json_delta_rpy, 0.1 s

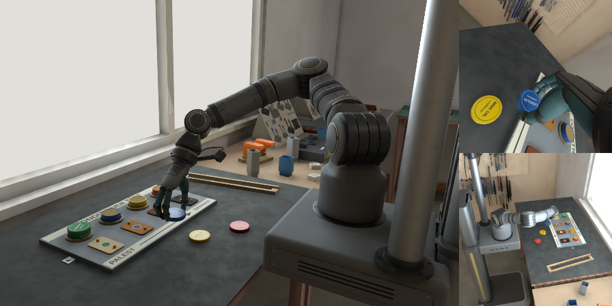R 430 120 73, -1 0 -100, 8 100 0, 47, tips 13 9 104, 18 68 106, 3 69 105. Base. Camera -66 758 453, 46 -84 -28, -87 -49 2

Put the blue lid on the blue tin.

{"arm": {"position": {"x": 22.9, "y": 3.1, "z": 0.0}, "rotation": {"roll": 0.0, "pitch": 0.0, "yaw": -3.3}, "grip": 0.40}}
